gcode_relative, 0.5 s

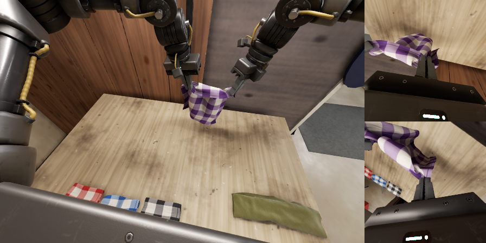R 565 -96 1125, -2 26 -97, 68 -70 -20, 2. L 563 71 1127, 18 -22 -96, 13 97 -20, 3. Base. Camera 125 14 1447, 63 12 -77, 18 -98 0

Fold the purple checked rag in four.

T1 G91 G1 X32.7 Y22.6 Z-23.3 A-0.7 B-3.6 C-1.6 S0.5
T2 G91 G1 X34.4 Y23.2 Z-24.0 A-0.8 B4.3 C-1.7 S0.0
